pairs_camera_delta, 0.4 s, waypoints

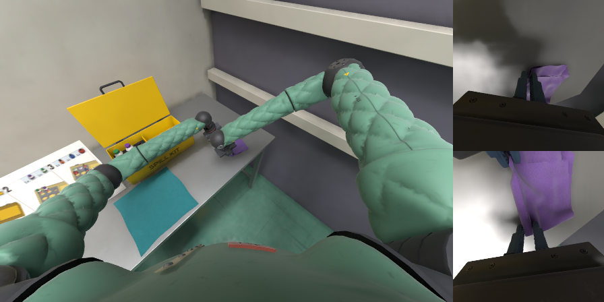R 20 12 905, 27 32 91, 80 -60 -2, 19. L -40 -68 967, 39 48 79, 78 -63 0, 8. Base. Head -5 52. Camera 753, 0 -61 -79

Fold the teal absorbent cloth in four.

R: position x=-7 y=+0 z=-10 rotation rx=-0.1 ry=+0.1 rz=+0.1 grip=+1 | L: position x=-8 y=-2 z=-9 rotation rx=+0.1 ry=+0.0 rz=+0.0 grip=+12
